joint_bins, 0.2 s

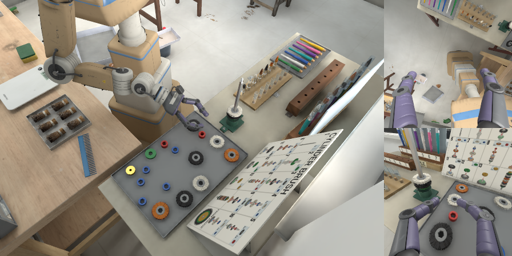R joints -12 24 -11 105 6 -25 113, 470 -331 85, 91 2 -41, 3 -100 0, 35, tips 0 -26 146, 0 25 146. L joints 148 -1 -146 66 -78 73 -137, 421 213 479, 0 0 -100, 0 -100 0, 126, tips 0 75 146, 0 -74 147. Torso joints 575. Base. Camera 621 -822 804, -20 51 -83, 93 37 1

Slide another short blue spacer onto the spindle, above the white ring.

114 124 132 127 153 133 127 62 128 129 128 128 126 128 128 128 128 128 128 128 128 255 128 128 128 128 128 128 128 128 128 128
